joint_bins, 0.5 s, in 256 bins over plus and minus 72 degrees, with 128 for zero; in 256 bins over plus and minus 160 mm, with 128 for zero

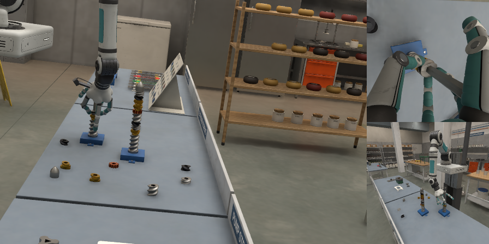R joints -31 53 123 89 33 -95, 318 318 131, -24 49 -84, 80 59 12, 28, tips 0 -22 146, 89 -29 145, 13 16 145, -14 20 146, -89 -29 145. Torso joints 893. Base. Camera 823 -1738 677, -7 97 -25, 99 10 13

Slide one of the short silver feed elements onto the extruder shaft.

132 121 133 122 128 130 52 128 123 129 128 128 128 130 130 128 125 132 129 128 128 128 128 128 128 128
